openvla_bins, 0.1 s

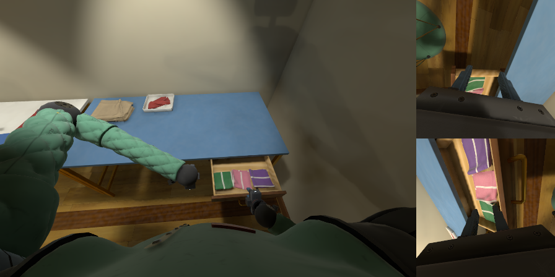R 231 309 788, -4 -6 100, 5 100 7, 31. L -88 213 759, -2 31 95, -6 -95 31, 58. Base. Camera 1668, 0 -62 -79

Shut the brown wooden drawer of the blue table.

128 129 128 128 128 128 73 128 128 128 128 128 128 135 128 128 128
